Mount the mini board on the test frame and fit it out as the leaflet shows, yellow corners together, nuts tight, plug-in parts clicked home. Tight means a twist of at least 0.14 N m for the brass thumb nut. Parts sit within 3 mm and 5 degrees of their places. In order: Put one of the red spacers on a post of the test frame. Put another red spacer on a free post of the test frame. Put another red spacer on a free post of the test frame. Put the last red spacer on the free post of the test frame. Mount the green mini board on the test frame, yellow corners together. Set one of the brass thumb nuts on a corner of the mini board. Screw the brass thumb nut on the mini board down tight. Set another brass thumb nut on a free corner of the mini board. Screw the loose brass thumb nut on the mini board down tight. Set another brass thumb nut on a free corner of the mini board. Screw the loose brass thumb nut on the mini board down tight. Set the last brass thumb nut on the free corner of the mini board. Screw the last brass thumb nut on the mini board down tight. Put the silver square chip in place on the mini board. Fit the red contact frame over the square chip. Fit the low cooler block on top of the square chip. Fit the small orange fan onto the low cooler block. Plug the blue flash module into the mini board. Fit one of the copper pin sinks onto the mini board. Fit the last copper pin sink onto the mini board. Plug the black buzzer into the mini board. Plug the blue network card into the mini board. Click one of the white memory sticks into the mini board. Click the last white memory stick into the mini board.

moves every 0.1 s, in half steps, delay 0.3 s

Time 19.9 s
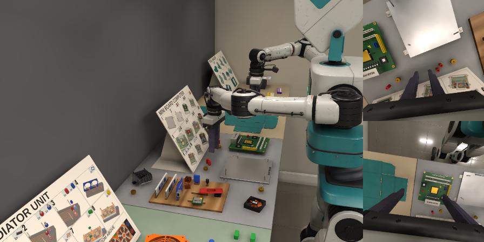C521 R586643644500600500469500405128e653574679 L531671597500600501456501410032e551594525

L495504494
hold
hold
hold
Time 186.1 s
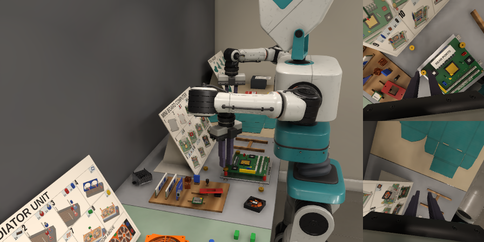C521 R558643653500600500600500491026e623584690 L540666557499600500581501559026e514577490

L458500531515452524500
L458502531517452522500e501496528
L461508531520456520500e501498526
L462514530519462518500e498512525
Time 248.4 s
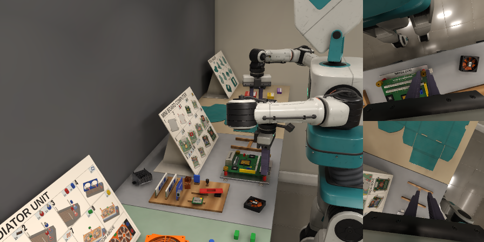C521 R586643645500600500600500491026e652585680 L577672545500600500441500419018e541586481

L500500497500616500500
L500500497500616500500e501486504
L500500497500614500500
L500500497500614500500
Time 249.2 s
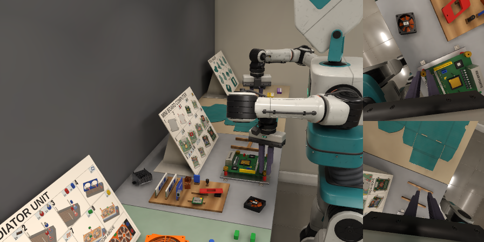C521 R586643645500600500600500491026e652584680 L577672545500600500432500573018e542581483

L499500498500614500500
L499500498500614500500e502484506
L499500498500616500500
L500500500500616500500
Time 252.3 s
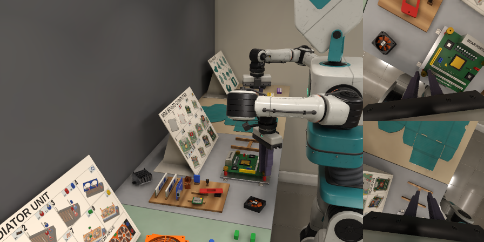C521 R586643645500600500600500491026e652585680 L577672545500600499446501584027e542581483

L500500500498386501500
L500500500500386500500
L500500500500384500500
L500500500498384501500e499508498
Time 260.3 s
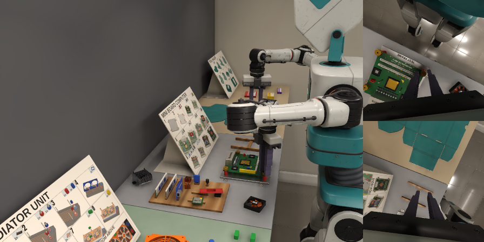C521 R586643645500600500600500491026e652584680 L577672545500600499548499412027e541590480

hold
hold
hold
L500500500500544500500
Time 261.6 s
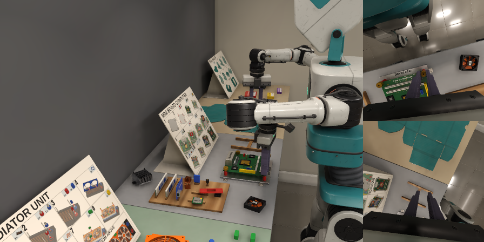C521 R586643645500600500600500491026e652584680 L577672545500600500440500420018e541585481

L502500499500606500500
L500500497500606500500e502488506
L500500497499608498500
L500500497499608498500
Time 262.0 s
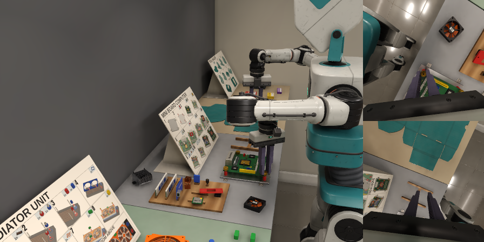C521 R586643645500600500600500491026e652584680 L577672545500600500401500488018e541584482

L499500498500606500500e501486504
L499500498500606500500
L499500498500606500500
L499500498500606500500
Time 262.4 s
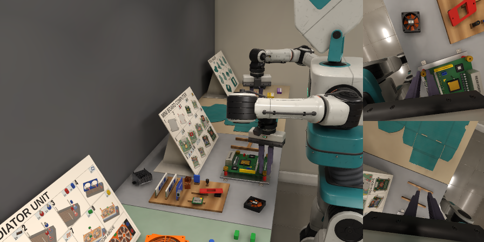C521 R586643645500600500600500491026e652584680 L577672545501600500424501565018e542581483

L499498498500606500500e501486504
L499498498500606500500
L499498498500606500500
L500498500500608500500
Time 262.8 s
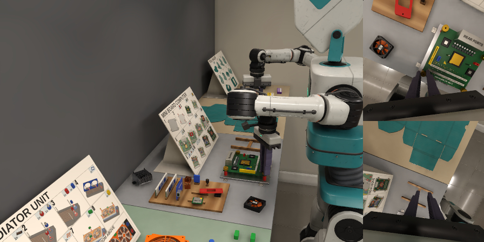C521 R586643645500600500600500491026e652584680 L577672545501600500495500600018e542579483

L500498500500608500500e501488504
L500498500500606500500
L500498500500606500500
L500498500502606499500e502490499
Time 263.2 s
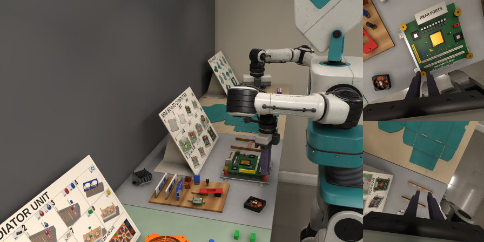C521 R586643645500600500600500491026e652584680 L577672545500600499569500572018e542577484

L500498500502606499500
L500498500500600500510
L500498500500564500509
L500498500500524500500
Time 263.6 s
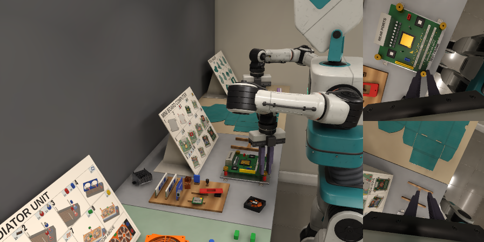C521 R586643645500600500600500491026e652584680 L577672545500600500600500500018e542576485

L500498500500506500500
hold
hold
hold
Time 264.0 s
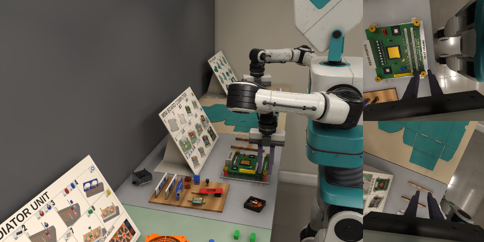C521 R586643645500600500600500491026e652584680 L577672545500600500595500470027e542575485

hold
L500500500500452500500e500498500
L500500500500406500500
L500500500500390500500
L500502500500390500500
L500500500500390500500e499504496
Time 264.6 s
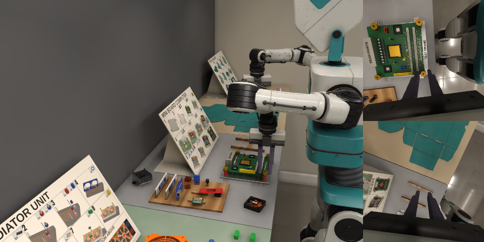C521 R586643645500600500600500491026e652584680 L577672545500600500600500495027e542575485

L500500500500388500500
L500500500498388501500
L500500500498390501500
L500500500500390500500e500504497
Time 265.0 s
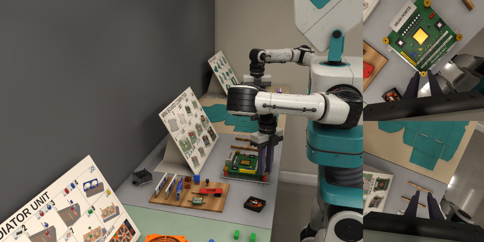C521 R586643645500600500600500491026e652584680 L577672545500600500570500571027e542577484

L500500500500388500500
L500500500498388501500
L500500500498390501500
L500500500500390500500e500506497
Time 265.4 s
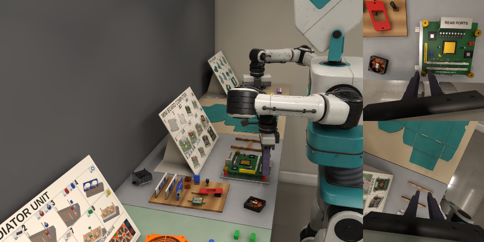C521 R586643645500600500600500491026e652585680 L577672545500600500493500600027e542579483

L500500500501390502500
L500500500500388500500
L500500500500388500500
L500500500498390501500e498506501
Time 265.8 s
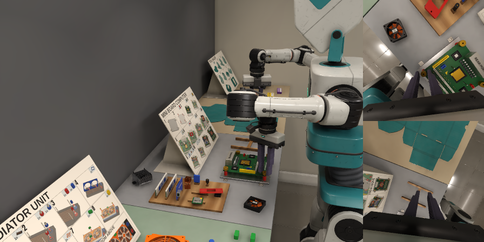C521 R586643645500600500600500491026e652585680 L577672545500600500420501561027e542581483

L503500500500390500500
L500500500500388500500
L499500498500396500487
L500500500500434500500e500500500
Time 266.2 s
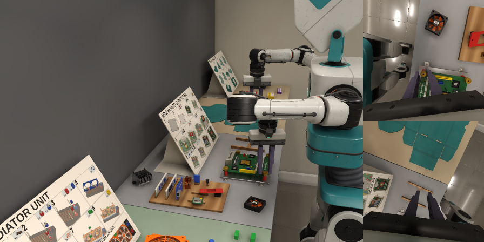C521 R586643645500600500600500491026e652584680 L577672545500600500402500481027e541584482

L501500502500474500500
hold
hold
hold
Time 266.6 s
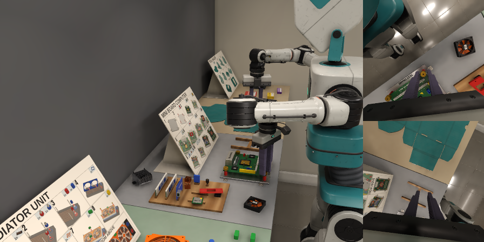C521 R586643645500600500600500491026e652584680 L577672545500600500431500427019e541585482

hold
L500500500500544500490
L500500500500586500500
L500500500500600500500
L500500500500600500500
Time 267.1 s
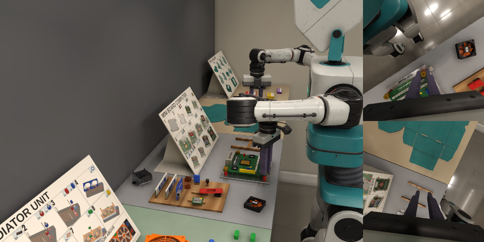C521 R586643645500600500600500491026e652584680 L577672545500600500429500430019e541584482

L500500500500602500500
L500500500500596500500e501486504
L500500500500572500500
L500500500500548500500
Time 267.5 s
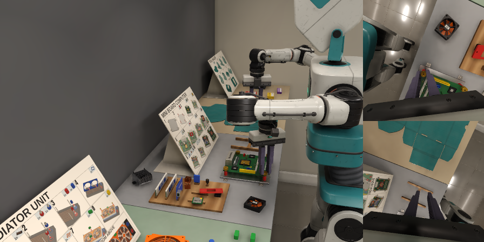C521 R586643645500600500600500491026e652584680 L577672545500600499400500498019e541583482

L500500500500536500500
L500500500499532498500
L500500500499532498500
L500500500502538499500
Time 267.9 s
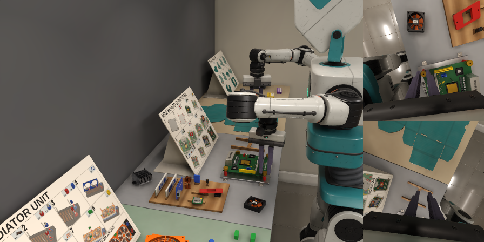C521 R586643645500600500600500491026e652585680 L577672545500600500411500546019e542581483

L500500500502562499500
L500500500499588498500e501488507
L500500500499598498500
L502500499500600500500
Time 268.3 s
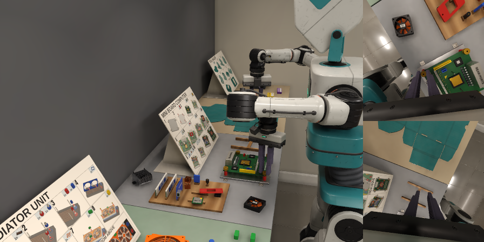C521 R586643645500600500600500491026e652585680 L577672545500600500435500576019e542581482

L502500499500600500500
L502500499499596498500e502488509
L502500499499574498500
L502500499500548500500
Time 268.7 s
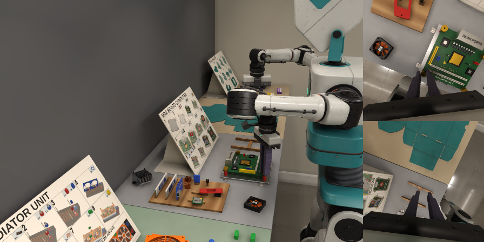C521 R586643645500600500600500491026e652584680 L577672545500600500496500600019e542579483

L500500500500536500500
L499500498500534500500
L500500500500534500500
L500500500500492500500
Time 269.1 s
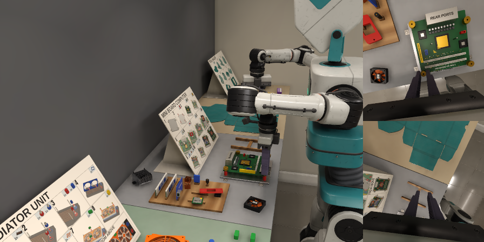C521 R586643645500600500600500491026e652584680 L577672545500600500544500590018e542578484

hold
hold
hold
hold
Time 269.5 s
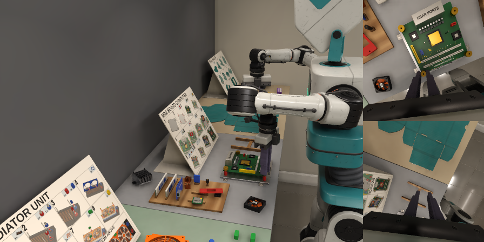C521 R586643645500600500600500491026e652584680 L577672545500600500550500586018e542578484

L500500500500532500500
L500500500500566500500
L500500500500578500500
L500500500500572500500e501490504
L500500500500546500500
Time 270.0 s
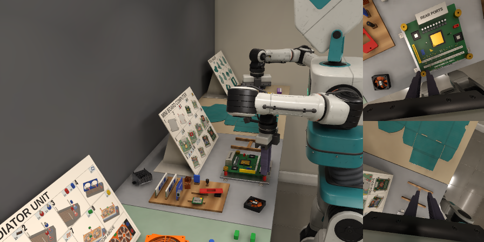C521 R586643645500600500600500491026e652584680 L577672545500600500563500577018e542578484

hold
hold
hold
L500500500500502500510
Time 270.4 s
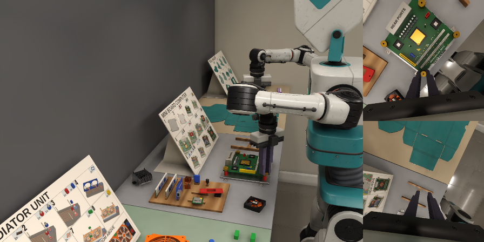C521 R586643645500600500600500491026e652584680 L577672545500600500589500546018e542577484

L500500500500502500509
hold
hold
hold
hold
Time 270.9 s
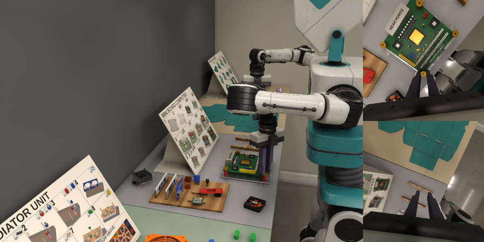C521 R586643645500600500600500491026e652584680 L577672545500600500589500545027e542577484

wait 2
L500478500
L495458497500498500511
L474456485500480500500
L451462474500460500500
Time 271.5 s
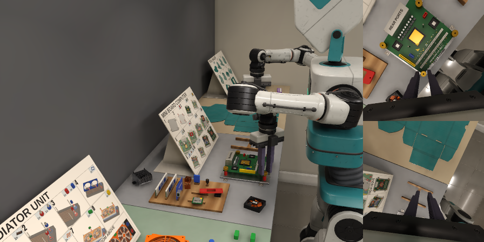C521 R586643645500600500600500491026e652584680 L577670545500600500589500545027e542575484

L434474467500440500500
L429486464500424500500e518492435
L426492463500418500500e519494439
L428492462498418501500e518498447
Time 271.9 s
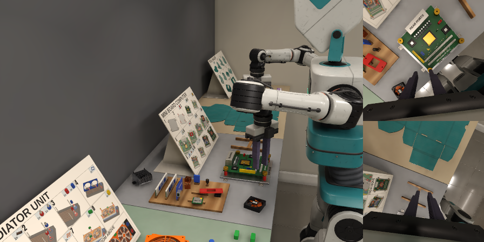C521 R586643645500600500600500491026e652584680 L568662540500600500573500568038e545572472

L426490461498418501500e518500453
L428490462498416501500e517498459
L428490462500416500500
L428490462500418500500
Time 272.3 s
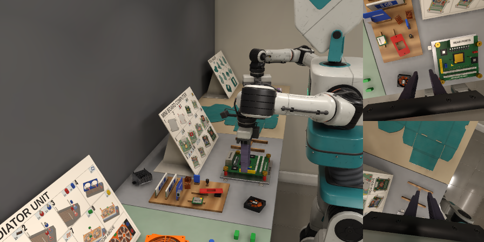C521 R586643645500600500600500491026e652585680 L551660531500600500518500598038e549571459

L428490462498418501500
L428492462498418501500e510496484
L426492463498418501500e508492488
L426490463498418501500
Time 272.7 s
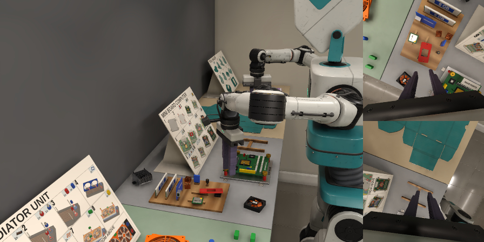C521 R586643645500600500600500491026e652585680 L535657523500600500455500589038e552572452

L430490465500420500500
L434494467500428500500
L445504471498448501500
L456516477498470501500
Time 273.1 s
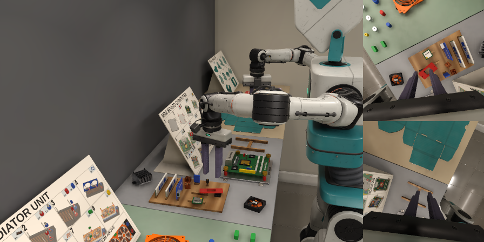C521 R586643645500600500600500491026e652584680 L519655514501600501411500545038e554572450

L474524488e495504507
L489526496
L497516500
hold
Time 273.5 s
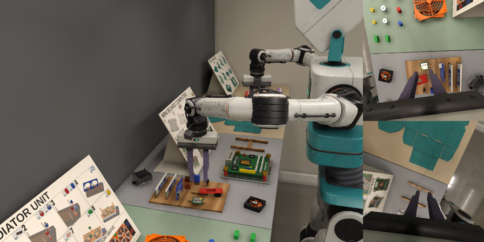C521 R586643645500600500600500491026e652584680 L510658509501600500402501520038e553573451

hold
hold
L500500500500498500500
hold
L500500500500500500500
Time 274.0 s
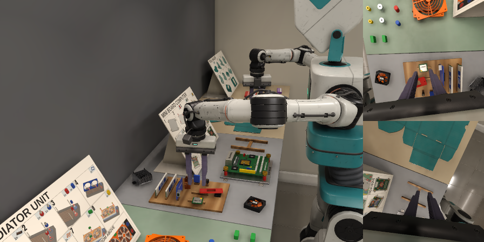C521 R586643645500600500600500491026e652584680 L509660509500600500402500521038e552574451

hold
hold
L502514499
L502530499
L500538500
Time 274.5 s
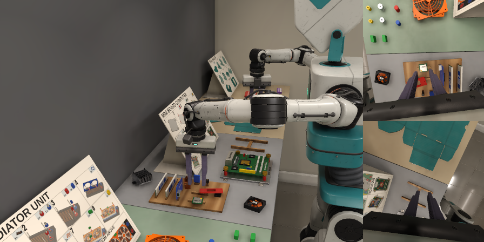C521 R586643645500600500600500491026e652584680 L509660509500600500402500520038e552574451

L498538501
L500540500
L502538499
L500534500e495508507
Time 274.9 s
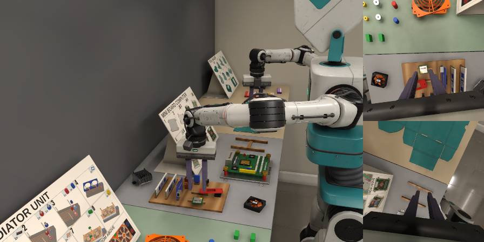C521 R586643645500600500600500491026e652584680 L509668509500600500402500520038e551577452

L500528500
L501514502
hold
L500500500
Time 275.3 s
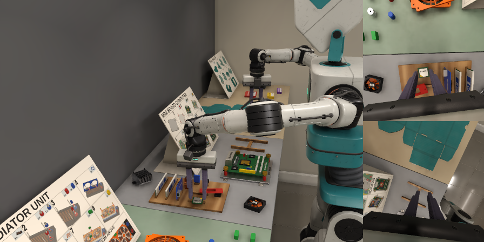C521 R586643645500600500600500491026e652584680 L509676509500600500402500520038e550580453

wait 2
L500502500
L498506501501500502500
L498506501
L500506500
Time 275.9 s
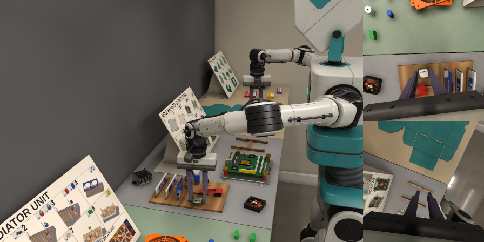C521 R586643645500600500600500491026e652584680 L509676509500600500402500520038e550580453

hold
L500504500
hold
L500500500
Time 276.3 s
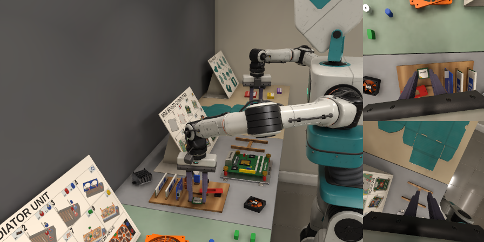C521 R586643645500600500600500491026e652584680 L509677509500600501402499520038e550581453

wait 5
L500500500500500500463
hold
L499500498499500498500
hold
hold
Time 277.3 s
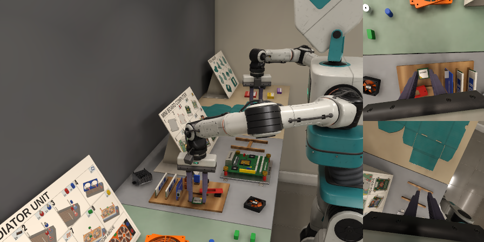C521 R586643645500600500600500491026e652584680 L509677509500600500402500520038e550581453

hold
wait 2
L501478502
L507456508500502500500
L525454529500516500500
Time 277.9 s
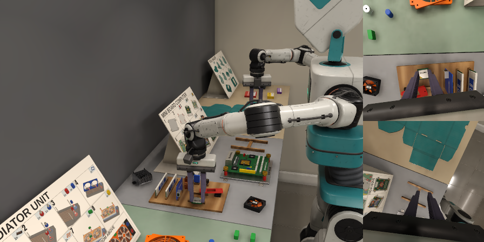C521 R586643645500600500600500491026e652584680 L509677509500600500402500520029e550581453

L544464551500534500500
L559474568500550500500e489482528
L565484576499562498500e484482540
L568490579499566498500e482486547
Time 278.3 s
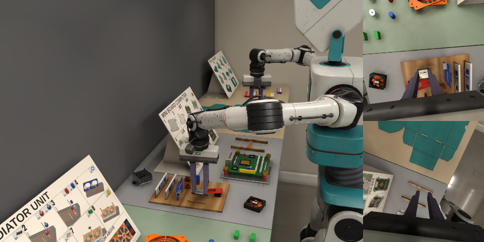C521 R586643645500600500600500491026e652584680 L514668515500600500405500533029e550577454

L568490579500566500500e482492553
L568490579502568499500e483494554
L568490579502568499500e484494561
L568490579502566499500e487492567
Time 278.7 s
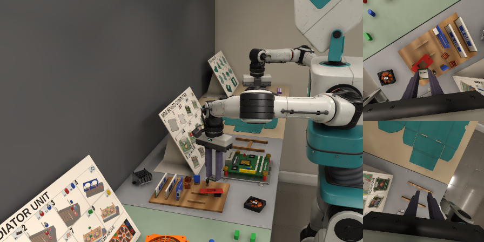C521 R586643645500600500600500491026e652584680 L529665533499600499432500573029e546574464

L568490579502566499500e489494573
L568490579502566499500e493494577
L567490577500566500500
L564492577500564500500
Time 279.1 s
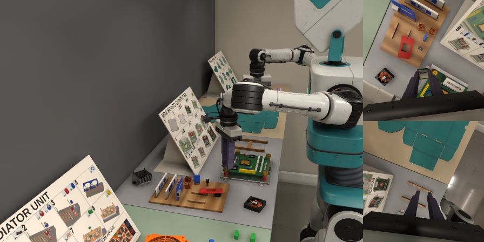C521 R586643645500600500600500491026e652584680 L544663550500600499478501598029e543572479

L559498571502558499500
L544518551502534499500
L527536532
L512538516
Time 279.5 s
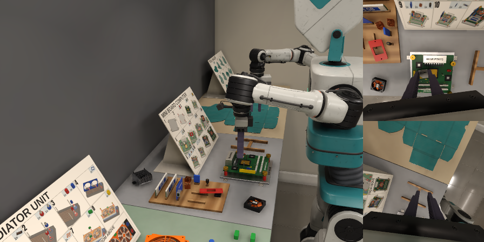C521 R586643645500600500600500491026e652584680 L558662567500600499527501596029e543573497

L504532505503500500500
L500518500
L499504498500500500500
hold
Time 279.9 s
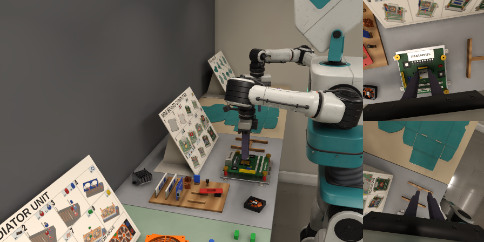C521 R586643645500600500600500491026e652584680 L562669571500600500531500595029e543578503

L500500500
hold
hold
hold
hold
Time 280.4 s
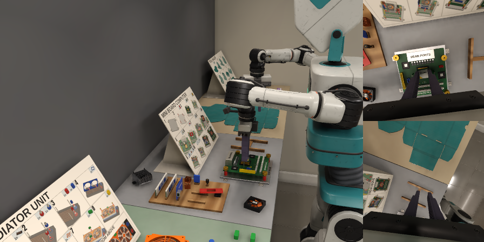C521 R586643645500600500600500491026e652584680 L562670571500600500531500595029e543578503

Le501494502
L499504498
L499508498499502498500
L500510500
L500510500500500500500
L500508500
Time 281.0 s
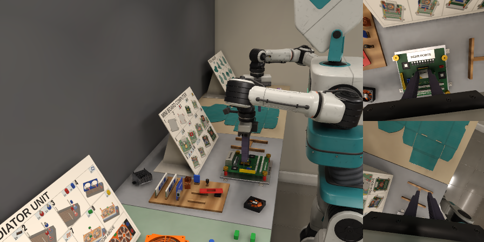C521 R586643645500600500600500491026e652584680 L562671571500600500532500595029e543578503

L500508500
L500508500
L500506500
L500500500
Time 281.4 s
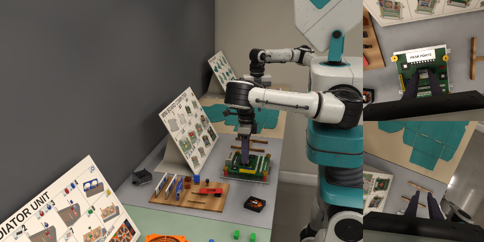C521 R586643645500600500600500491026e652584680 L562673571500600500532500595029e543579504

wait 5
L500500500500500500510
L500500500500500500507
hold
hold
hold
hold
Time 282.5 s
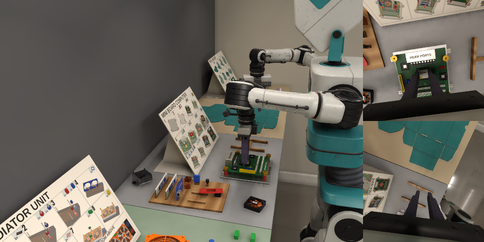C521 R586643645500600500600500491026e652584680 L562673571500600499532500595032e543579503

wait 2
L500476500
L497452497500498500540
L482444479497484500540
L466450458494464500540
